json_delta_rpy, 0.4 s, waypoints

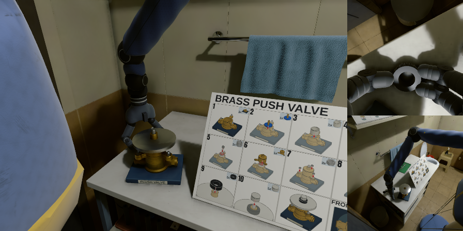R 719 127 807, 0 0 -100, 81 -59 0, 33, tips 0 -28 158, 15 27 160, -15 27 160. Camera 69 -281 1276, 84 36 -42, 37 -93 -4

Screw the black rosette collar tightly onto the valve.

{"arm": {"position": {"x": 0.5, "y": 0.2, "z": 23.1}, "grip": 0.12, "thumb": {"thumb_x": 0.0, "thumb_y": 9.2, "thumb_z": -3.4}, "index": {"index_x": 0.0, "index_y": -9.0, "index_z": -3.1}, "middle": {"middle_x": 0.0, "middle_y": -8.0, "middle_z": -3.0}}}
